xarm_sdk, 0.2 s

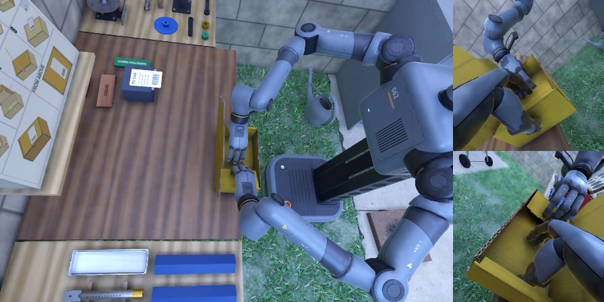R 553 -5 778, 2 2 -100, 2 100 2, 80, tips 17 -2 123, 28 95 124, 6 95 125, -17 95 121. L 551 138 818, 9 -28 -95, 2 96 -28, 54, tips 17 -12 124, 27 -82 125, 6 -83 125, -15 -79 121. Base. Camera 739 359 1636, -16 -38 -91, -99 3 16
right.set_servo_cartesian([552.9, -4.7, 778.2, 179.1, 1.3, 178.6])
right.set_gripper_position(712)
right.move_thumb(16.8, -1.6, 123.3)
right.move_index(28.0, 95.1, 124.2)
right.move_middle(5.6, 95.5, 124.7)
right.move_ring(-16.9, 94.8, 120.9)
left.set_servo_cartesian([550.8, 137.9, 818.4, -163.4, 5.3, -179.9])
left.set_gripper_position(481)
left.move_thumb(16.6, -11.7, 123.6)
left.move_index(26.8, -82.3, 124.7)
left.move_middle(5.6, -82.8, 124.6)
left.move_ring(-15.5, -79.1, 120.9)
base.move(0.0, 0.0, 0.0)

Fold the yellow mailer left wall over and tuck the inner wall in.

right.set_servo_cartesian([552.6, -5.9, 764.8, 179.0, 0.6, 178.7])
right.set_gripper_position(581)
right.move_thumb(15.7, 5.2, 124.0)
right.move_index(27.9, 95.2, 124.2)
right.move_middle(5.6, 95.4, 125.5)
right.move_ring(-16.5, 95.0, 120.9)
left.set_servo_cartesian([552.9, 138.6, 809.6, -168.6, 5.1, -180.4])
left.set_gripper_position(324)
left.move_thumb(17.0, -17.6, 123.6)
left.move_index(26.8, -78.3, 124.7)
left.move_middle(5.6, -79.3, 124.6)
left.move_ring(-15.5, -76.1, 120.9)
